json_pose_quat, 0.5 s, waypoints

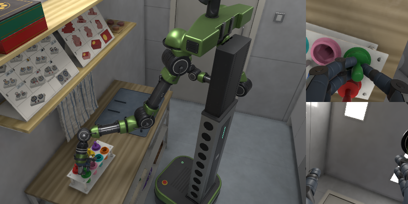R 302 -225 1351, 19 -1 98, -98 1 19, 126, tips 0 -75 146, 12 74 147, -12 74 147. L 321 713 902, -2 1 -100, -43 90 1, 4, tips 0 14 144, 12 -9 145, -12 -6 145. Base. Camera -518 1155 2122, 48 -61 -63, -78 -63 1
{"right": {"position": [0.302, -0.225, 1.351], "rotation": [0.706, 0.072, 0.066, 0.701], "gripper": 0.126, "thumb": [0.000, -0.075, 0.146], "index": [0.012, 0.074, 0.147], "middle": [-0.012, 0.074, 0.147]}, "left": {"position": [0.321, 0.713, 0.902], "rotation": [0.008, 0.222, -0.975, -0.006], "gripper": 0.004, "thumb": [0.000, 0.014, 0.144], "index": [0.012, -0.009, 0.145], "middle": [-0.012, -0.006, 0.145]}, "base": [0.000, 0.000, 0.000]}

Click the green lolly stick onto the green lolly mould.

{"right": {"position": [0.304, -0.221, 1.352], "rotation": [0.707, 0.071, 0.068, 0.701]}, "left": {"position": [0.321, 0.713, 0.904], "rotation": [0.014, 0.222, -0.975, 0.006], "gripper": 0.012, "thumb": [0.000, 0.018, 0.144], "index": [0.012, -0.014, 0.145], "middle": [-0.012, -0.010, 0.145]}}
